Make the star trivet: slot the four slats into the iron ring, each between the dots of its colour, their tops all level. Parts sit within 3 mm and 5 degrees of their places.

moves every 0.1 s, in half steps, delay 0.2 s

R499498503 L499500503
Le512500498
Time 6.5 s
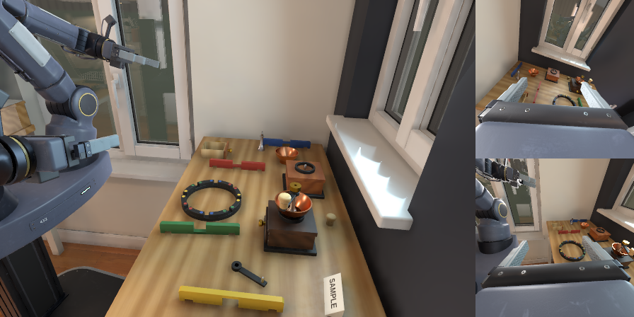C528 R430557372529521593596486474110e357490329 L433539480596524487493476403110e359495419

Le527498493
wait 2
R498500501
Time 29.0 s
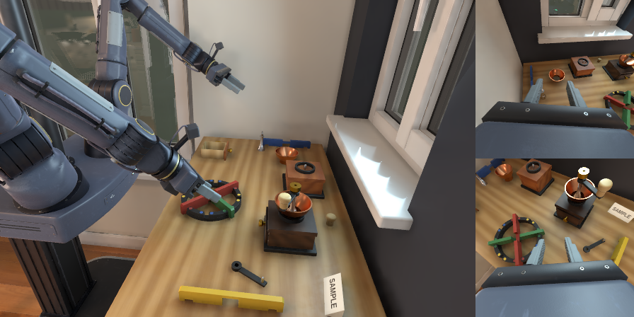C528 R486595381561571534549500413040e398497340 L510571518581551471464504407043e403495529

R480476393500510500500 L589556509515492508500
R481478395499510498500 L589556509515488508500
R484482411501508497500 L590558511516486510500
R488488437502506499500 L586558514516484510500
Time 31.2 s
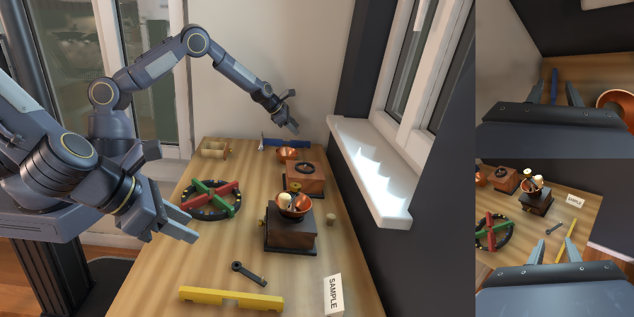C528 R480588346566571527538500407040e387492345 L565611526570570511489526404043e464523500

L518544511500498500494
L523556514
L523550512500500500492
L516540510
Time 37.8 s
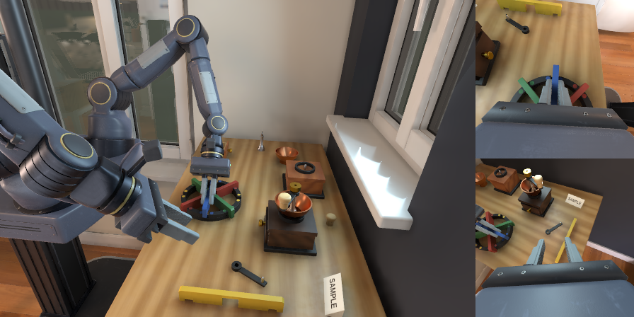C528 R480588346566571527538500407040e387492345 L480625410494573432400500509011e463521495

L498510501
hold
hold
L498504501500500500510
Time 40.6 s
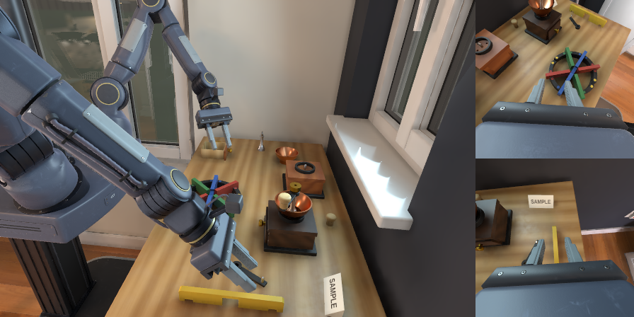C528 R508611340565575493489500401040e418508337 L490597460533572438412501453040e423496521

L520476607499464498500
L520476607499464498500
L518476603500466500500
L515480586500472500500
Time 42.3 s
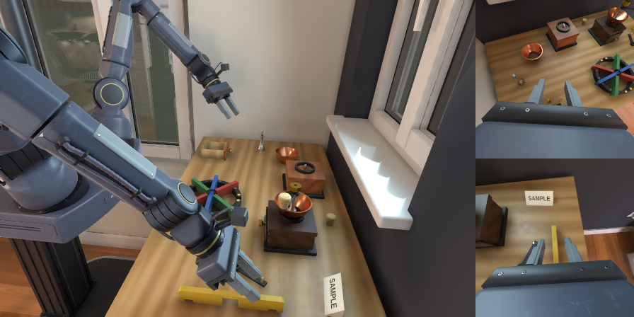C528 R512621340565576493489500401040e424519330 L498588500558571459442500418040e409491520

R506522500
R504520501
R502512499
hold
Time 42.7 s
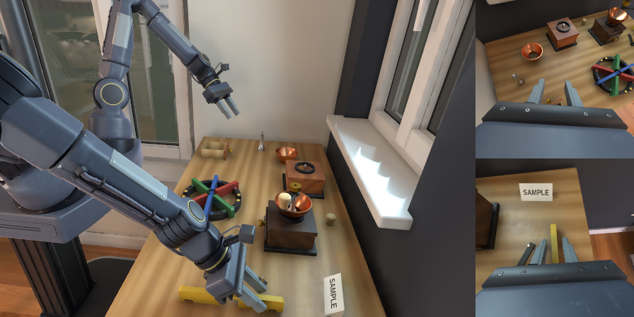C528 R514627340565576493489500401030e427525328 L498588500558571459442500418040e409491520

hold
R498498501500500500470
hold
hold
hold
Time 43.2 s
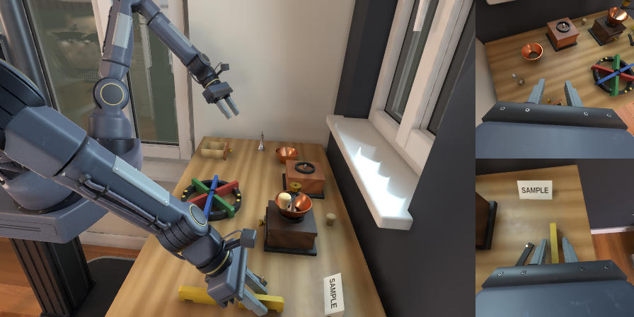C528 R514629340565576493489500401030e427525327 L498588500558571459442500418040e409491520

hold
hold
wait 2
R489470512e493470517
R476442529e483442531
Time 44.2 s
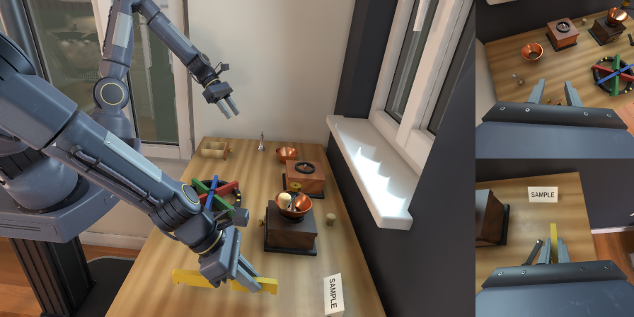C528 R509618347565576493489500401011e422513333 L498588500558571459442500418040e409491520

R444472594
R450476600
R462484603
R471488606
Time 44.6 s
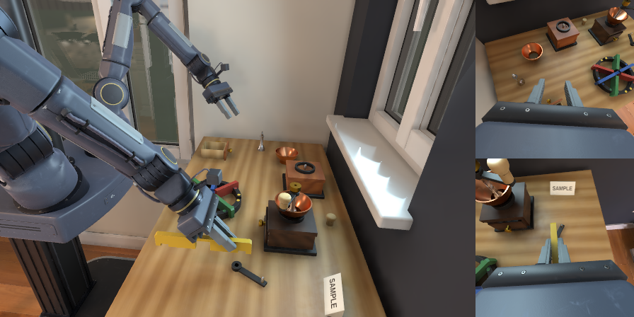C528 R496610367565575493490500401011e419506339 L498588500558571459442500418040e409491520

R482490609
R494492611500498500500
R504498610
R513500611
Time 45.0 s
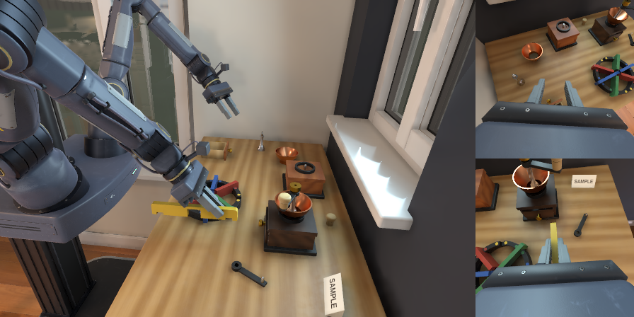C528 R491608390565576493490500401011e429507348 L498588500558571459442500418040e409491520

R520502607
R524506606502498499500
R522512589
R520518567500498500500
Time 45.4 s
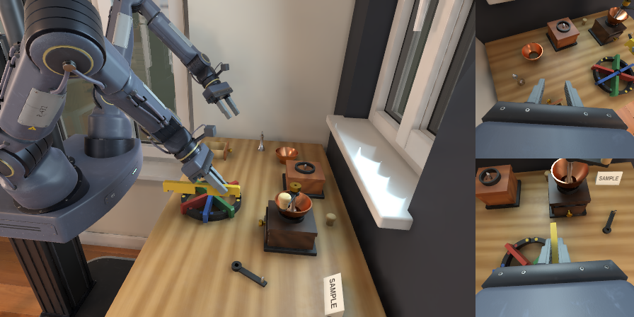C528 R495609416565576494491500400011e443512363 L498588500558571459442500418040e409491520

R510518537
R501516510
hold
R499504496
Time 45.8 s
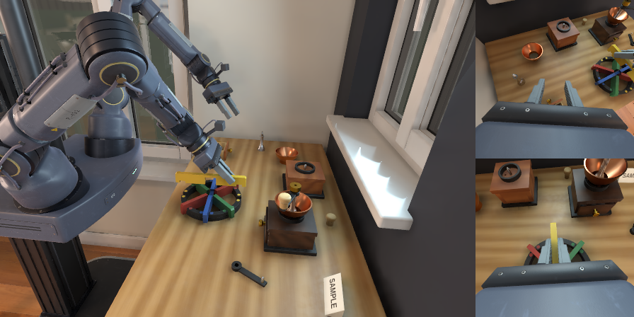C528 R498613426565576494491499400011e449517371 L498588501558571459442500418040e409491520

hold
hold
hold
hold
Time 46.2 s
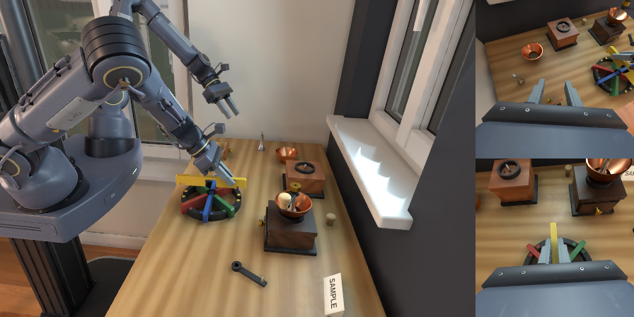C528 R498614426565576494491500400011e449518371 L498588501558571459442500418040e409491520

hold
R497498497
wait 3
R497514499
R497530499
R499538498
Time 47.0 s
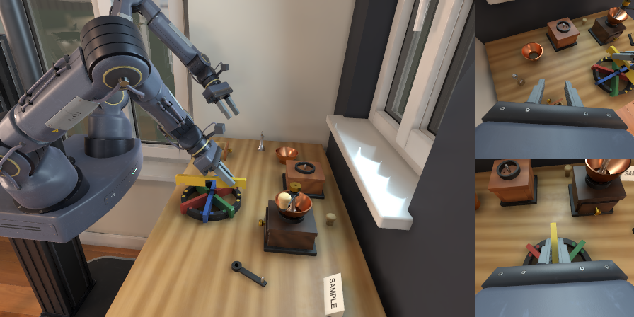C528 R498614425565576494491500400011e450518371 L498588500558571459442500418040e409491520

R497538499
R497534499
R497530499
R497526499
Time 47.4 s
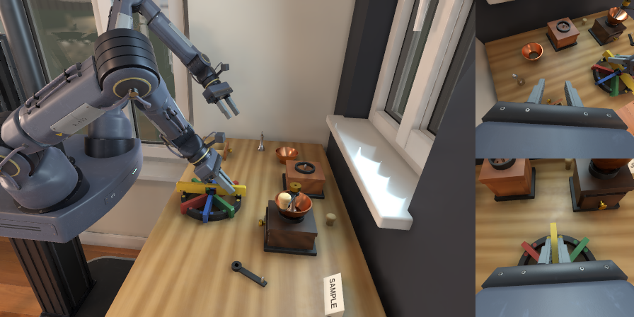C528 R498622425565576494491500400011e454524373 L498588500558571459442500418040e409491520

R497520499
R497512499
hold
hold
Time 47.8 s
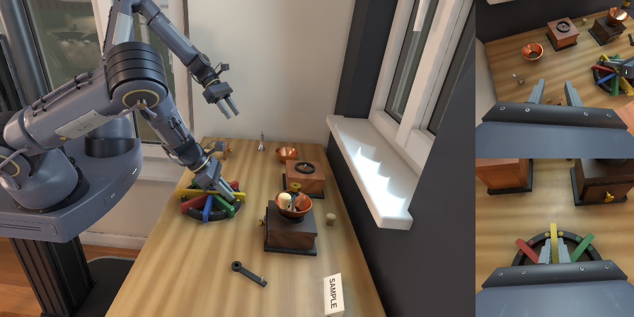C528 R498627425565576494491500400011e456527374 L498588501558571459442500418040e409491520

R497502499500500500510
R497502499500500500509
hold
hold
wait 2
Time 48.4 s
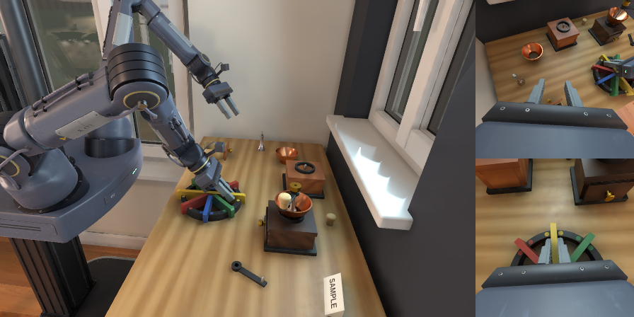C528 R498628425565576494491500400020e456528374 L498588500558571459442500418040e409491520

R497494499
R497474499
R497450499500500500517e480468483
R492432496
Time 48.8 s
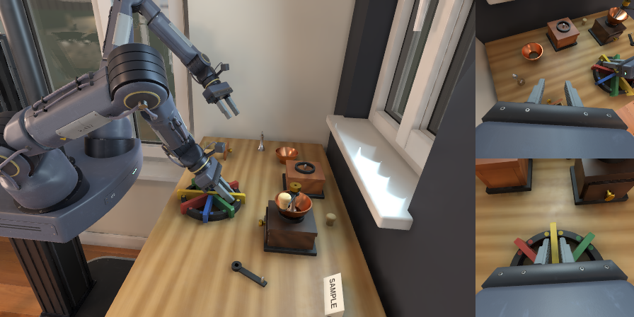C528 R498626425565576494491500400020e455526374 L498588500558571459442500418040e409491520

R483420493500500500540
R464414486500500500540
R445414480500500500540
R433420475500500500534
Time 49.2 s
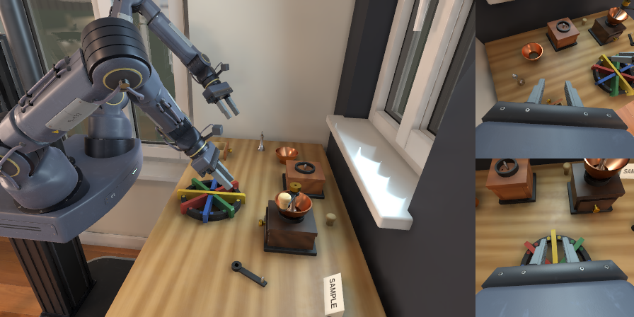C528 R494610424565576494491500400046e446514369 L498588500558571459442500418040e409491520

R426430473
R436450477
R452464480
R474482490
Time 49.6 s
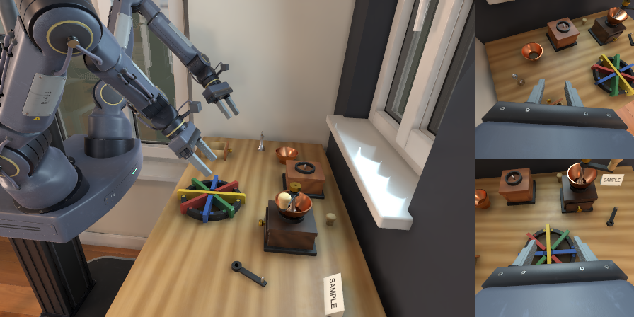C528 R480595419565576494491500400080e430501363 L498588500558571459442500418040e409491520

hold
hold
hold
hold
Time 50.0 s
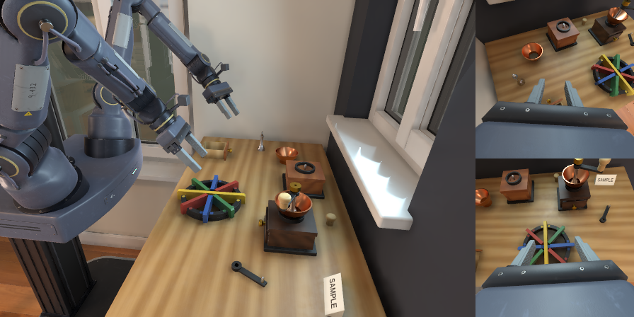C528 R477593418565576494491500400080e427499362 L498588500558571459442500418040e409491520

hold
hold
hold
hold
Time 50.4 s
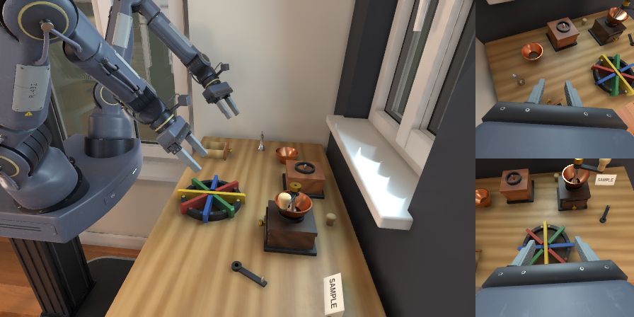C528 R477593418565576494491500400080e427499362 L498588500558571459442500418040e409491520

hold
hold
hold
hold
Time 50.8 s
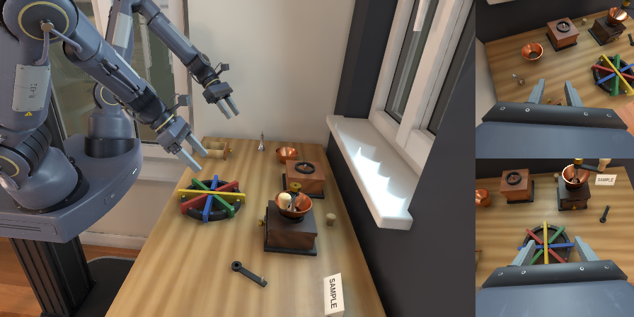C528 R477593418565576494491500400080e427499362 L498588500558571459442500418040e409491520

done
